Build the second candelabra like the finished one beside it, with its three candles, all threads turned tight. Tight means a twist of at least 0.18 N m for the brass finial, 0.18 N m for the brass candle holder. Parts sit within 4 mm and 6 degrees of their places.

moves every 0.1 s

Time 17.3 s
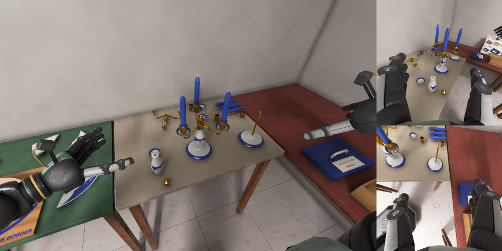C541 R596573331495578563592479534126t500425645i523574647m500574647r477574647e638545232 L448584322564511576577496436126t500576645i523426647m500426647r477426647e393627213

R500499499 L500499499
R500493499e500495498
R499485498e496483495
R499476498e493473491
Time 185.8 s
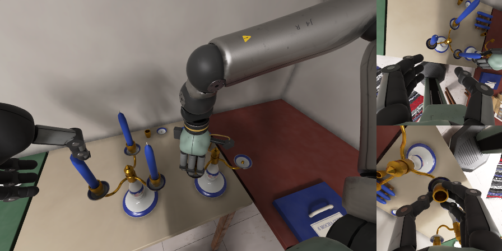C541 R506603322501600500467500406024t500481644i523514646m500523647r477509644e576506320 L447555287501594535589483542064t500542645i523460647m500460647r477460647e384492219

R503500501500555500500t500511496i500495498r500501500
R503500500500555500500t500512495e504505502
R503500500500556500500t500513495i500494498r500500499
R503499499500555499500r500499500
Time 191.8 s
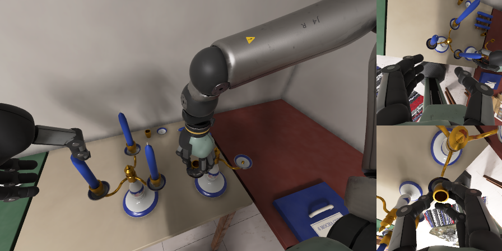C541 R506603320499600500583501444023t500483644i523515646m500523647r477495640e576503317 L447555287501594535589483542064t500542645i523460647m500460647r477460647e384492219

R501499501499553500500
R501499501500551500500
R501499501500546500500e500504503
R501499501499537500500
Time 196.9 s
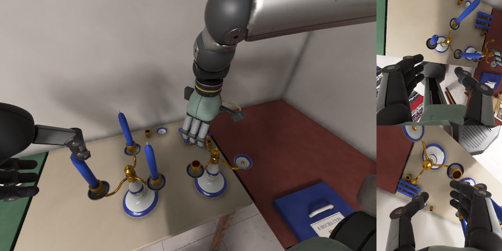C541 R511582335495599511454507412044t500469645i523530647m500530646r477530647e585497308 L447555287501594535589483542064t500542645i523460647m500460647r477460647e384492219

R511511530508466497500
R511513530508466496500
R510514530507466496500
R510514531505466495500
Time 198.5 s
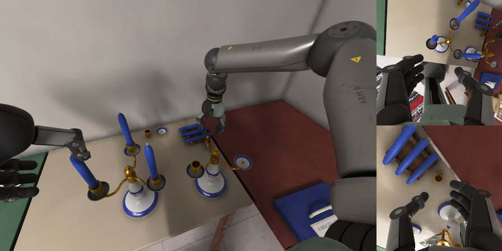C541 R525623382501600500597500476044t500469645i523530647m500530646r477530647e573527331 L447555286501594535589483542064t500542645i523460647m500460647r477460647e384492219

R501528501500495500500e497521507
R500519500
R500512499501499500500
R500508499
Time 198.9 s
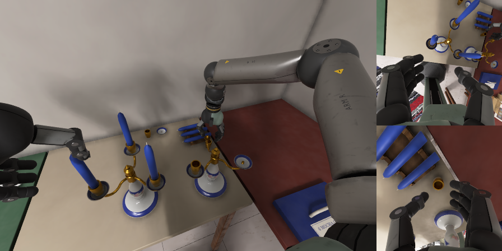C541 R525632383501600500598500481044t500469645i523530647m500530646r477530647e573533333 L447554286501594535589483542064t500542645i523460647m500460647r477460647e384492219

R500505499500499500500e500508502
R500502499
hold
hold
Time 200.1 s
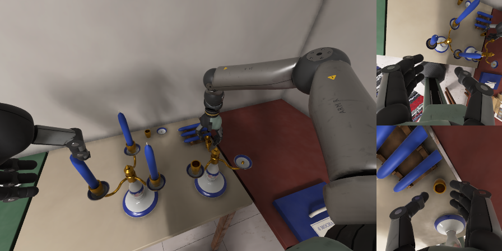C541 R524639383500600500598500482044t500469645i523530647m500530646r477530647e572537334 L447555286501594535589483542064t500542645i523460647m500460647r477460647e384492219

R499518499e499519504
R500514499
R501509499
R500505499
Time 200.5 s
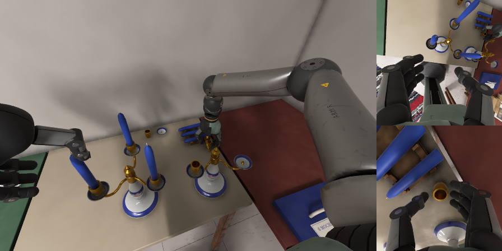C541 R524645383500600500598500482044t500469645i523530647m500530646r477530647e572543335 L447555286501594535589483542064t500542645i523460647m500460647r477460647e384492219

R500503498
R500502498
hold
hold
Rt500502500i500498500m500499500r500498500
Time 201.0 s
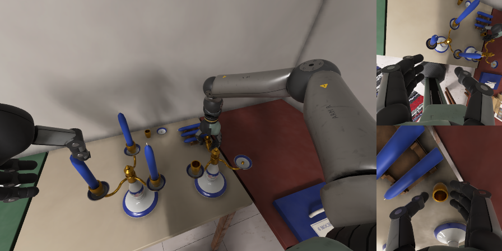C541 R524646383500600500598500482044t500469645i523530647m500530646r477530647e572543335 L447555286501594535589483542064t500542645i523460647m500460647r477460647e384492219

Rt500505500i500495500m500495500r500494500
Rt500509500i500491500m500492500r500491500
Rt500511500i500489500m500489500r500489500
Rt500512500i500488500m500489500r500488500
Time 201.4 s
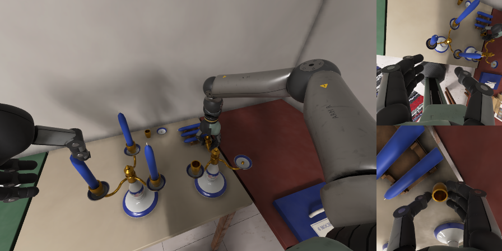C541 R524646383500600500598500482028t500477645i523521647m500522647r477520647e572543335 L447555286501594535589483542064t500542645i523460647m500460647r477460647e384492219

Rt500504500i500499500m500501500r500499500
Rt500502498i500501499m500501499r500501499
Rt500506496i500500498m500497498r500500498
Rt500509496i500497498m500493498r500497498
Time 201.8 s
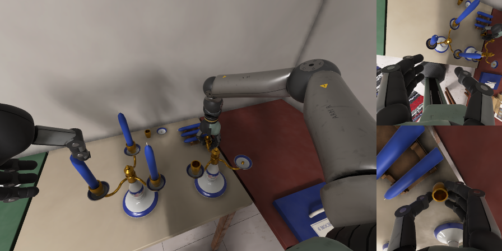C541 R524646383500600500598500482025t500480644i523519646m500523646r477518646e572543335 L447555286501594535589483542064t500542645i523460647m500460647r477460647e384492219

hold
Ri500496499m500492498r500497499
Rt500506498r500498500
hold
R500497499m500492498
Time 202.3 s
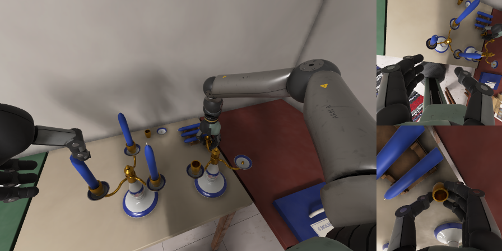C541 R524646383500600500598500482024t500482643i523518645m500523646r477515645e572543335 L447555286501594535589483542064t500542645i523460647m500460647r477460647e384492219

R500487499r500499500
R500476499500499500500
R500463498500498500500
R501453496500496500500t500507498i500496499m500491498r500499500
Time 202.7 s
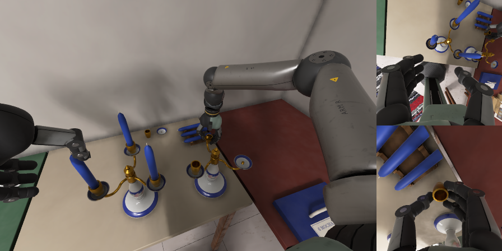C541 R524634383500600500599500484024t500482643i523518645m500523646r477514645e574538334 L447555286501594535589483542064t500542645i523460647m500460647r477460647e384492219

R502448493500494500500t500508498i500495499m500490498
R504449489500492500500t500510497i500494499m500489497r500498500
R507452483500488500500r500498499
R510456477500484500500t500511496i500493498m500489497r500497499e515468483
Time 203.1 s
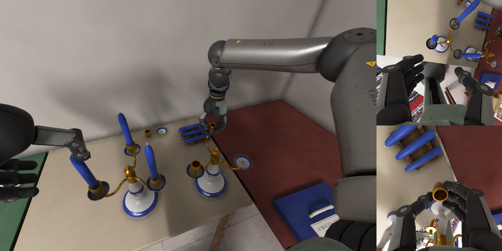C541 R526613377499600500600501499023t500482644i523517646m500522647r477512644e580527329 L447555286501594535589483542064t500542645i523460647m500460647r477460647e384492219

R514465469500481500500t500511496m500488497e519469480
R516473463500478499500
R518479460500476500500
R519483459500475500500e528486477
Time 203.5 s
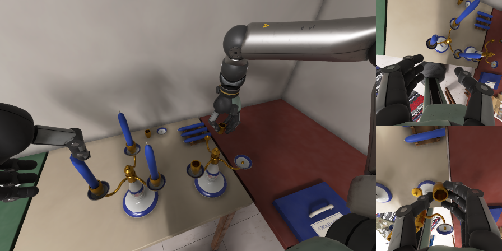C541 R534602362499600501595500532023t500482644i523517646m500522647r477511644e591517320 L447555286501594535589483542064t500542645i523460647m500460647r477460647e384492219

R519484458499475500500e526486476
R518484457499475500500e527493477
R518484457500476500500
R519484457500476500500
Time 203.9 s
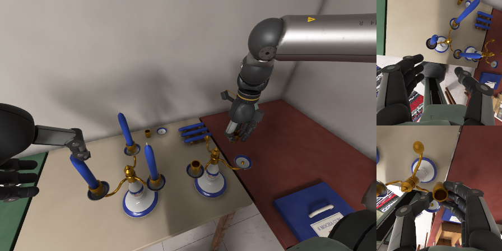C541 R542596343499600501576500565023t500482644i523517646m500522647r477511644e605514309 L447555286501594535589483542064t500542645i523460647m500460647r477460647e384492219

R519485457499478499500e525503478
R518488459499480499500e522499475
R514493467499483500500e518499478
R510498475500487500500e513501484
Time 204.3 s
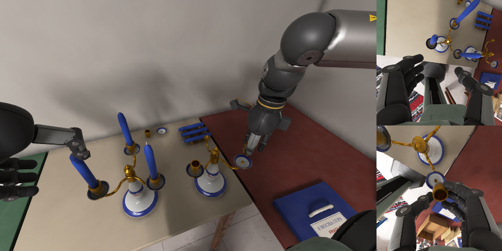C541 R549592328500600501555500584023t500482644i523517646m500522647r477511644e615515299 L447555287501594535589483542064t500542645i523460647m500460647r477460647e383492219

R507503484500492499500e508502493
R504506491e504504499
R501506495499499500500
R500505497
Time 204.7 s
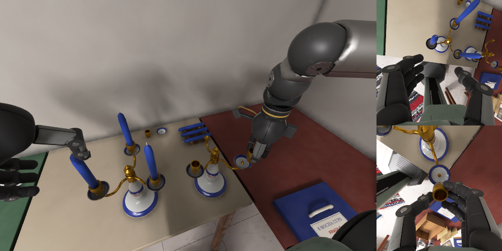C541 R551595325500600500550500586023t500482644i523517646m500522647r477511644e618517297 L447555287501594535589483542064t500542645i523460647m500460647r477460647e383492219

hold
hold
hold
hold
R495504502502500499500
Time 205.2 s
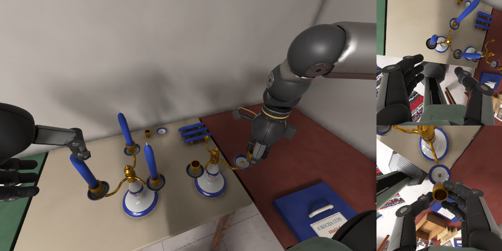C541 R551596325500600500550500586023t500482644i523517646m500522647r477511644e618518297 L447555287501594535589483542064t500542645i523460647m500460647r477460647e383492219

R491508504503500498500
R491508504503500499500t500511497i500493498m500487496
R493505502502500499500
R496503501502500499500
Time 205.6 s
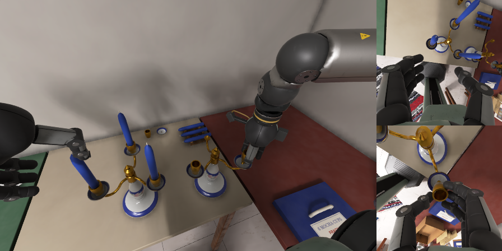C541 R548599327502600504550496586023t500481644i523517646m500522647r477511644e614516300 L447555287501594535589483542064t500542645i523460647m500460647r477460647e384492219

R497502500
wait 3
R500499499
hold
R500500499
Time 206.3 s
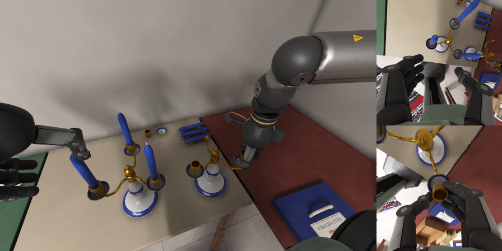C541 R547600327503600505550495586023t500481645i523517646m500522647r477511644e613515301 L447555287501594535589483542064t500542645i523460647m500460647r477460647e383492219

R500502499
R500503499
R500504499
R500504499
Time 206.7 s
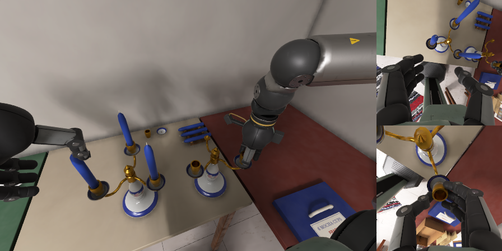C541 R547601327503600505550495586023t500481645i523517646m500521647r477511644e613516302 L447555287501594535589483542064t500542645i523460647m500460647r477460647e383492219

R500504499
R500499499
hold
hold
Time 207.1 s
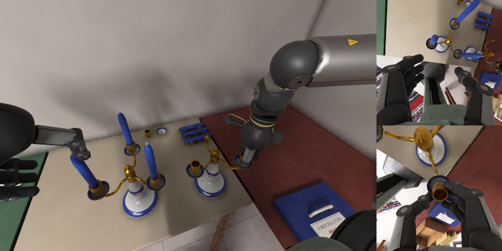C541 R547602327503600505550495586022t500481645i523517646m500521647r477511644e613516302 L447555287501594535589483542064t500542645i523460647m500460647r477460647e383492219

hold
hold
hold
R499499498500523500500
R497500497500547500500
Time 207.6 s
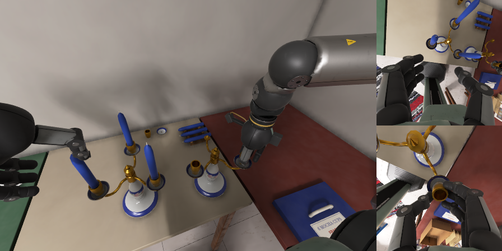C541 R546602327503600504569495573022t500481645i523517646m500521647r477511644e613516302 L447555287501594535589483542064t500542645i523460647m500460647r477460647e383492219

R496500497500556500500e490493505
R496500498500558500500e490493505
R496500499500557500500e491496506
R496500500499556500500e493499506
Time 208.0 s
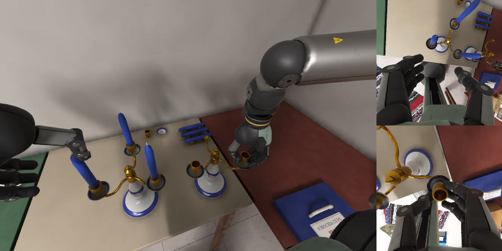C541 R545602327505600501600495496022t500482645i523517646m500521647r477511644e610514304 L447555287501594535589483542064t500542645i523460647m500460647r477460647e384492219

R496500501499556500500e495501505
R497500502500557500500e496502504
R498500502500557500500
R498500503499558500500
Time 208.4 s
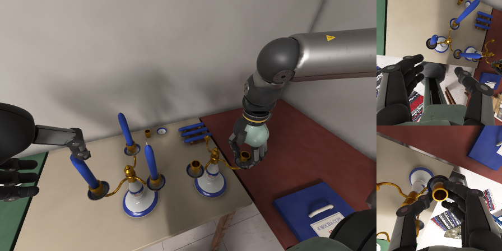C541 R544602328503600497563495423022t500482645i523517646m500521647r477511644e609515306 L447555287501594535589483542064t500542645i523460647m500460647r477460647e384492219

R499500503499557500500e502505502
R500500503500557500500
R501500503500557500500
R502500503499557500500e506507498
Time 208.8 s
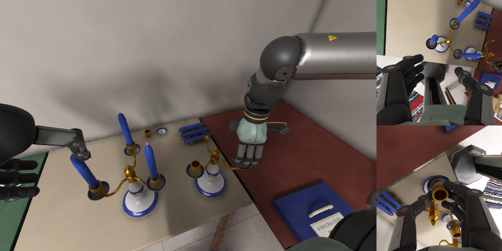C541 R543602330499600495483495402022t500482645i523517646m500521647r477511644e611518306 L447555287501594535589483542064t500542645i523460647m500460647r477460647e384492219

R503500503499557500500
R504500502500557500500
R504500501500556500500e508508496
R505500500499557500500e507506495
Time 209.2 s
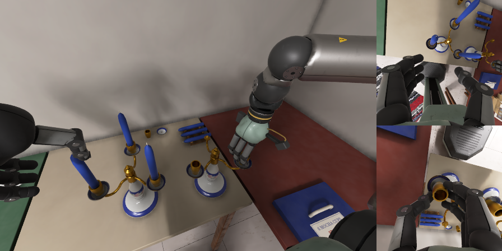C541 R545602331495600498415495447022t500482645i523517646m500522647r477511644e615522304 L447555287501594535589483542064t500542645i523460647m500460647r477460647e383493219

R505500499499557500500e506507496
R504500498499557500500t500510497i500492497m500487495e506506496
R504500497499558500500e504504497
R504500497500557500500t500507498i500494498m500490497e503503498
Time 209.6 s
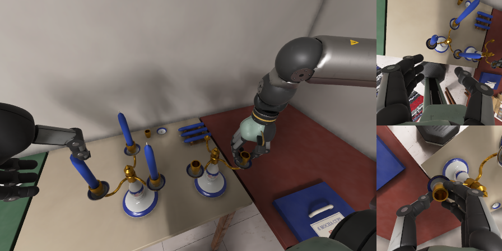C541 R547602330495600502405495529022t500482645i523517646m500522647r477511644e617524302 L447555287501594535589483542064t500542645i523460647m500460647r477460647e384493219

R503500496500558500500t500502499i500498499m500496499e502502499
R503500495499557500500t500499500i500501500m500501500e500501500
R502500495499557500500r500501500e498499501
R501500495500552500500t500499500i500501500r500502500e497498502
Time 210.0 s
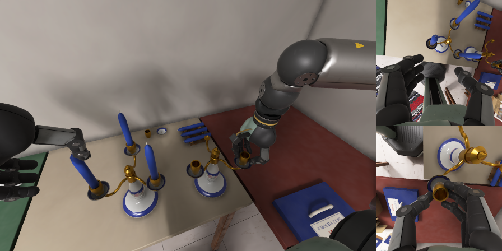C541 R548602329498600505458495591026t500481645i523518646m500524647r477511644e618524302 L447555287501594535589483542064t500542645i523460647m500460647r477460647e384492219

R500499497500533500500t500499500i500501500m500501500e497497502
R500499499500509500500t500497500i500503500m500503500r500504500
R500500500500479500500t500492500i500507500m500506500r500510501
R499499502500456500500t500490500i500509500r500512502
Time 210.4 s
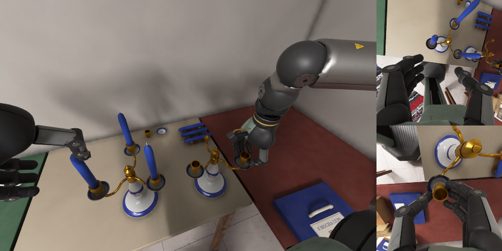C541 R548602329498600505455495589033t500476645i523523646m500527647r477517644e618524302 L447555287501594535589483542064t500542645i523460647m500460647r477460647e383492219

R498499503499447499500t500493500i500506500m500503500r500511502e498498502
R498499502500445499500t500497500m500500499
R497499501500445499500m500498500r500504501e495494502
R496499500500446499500
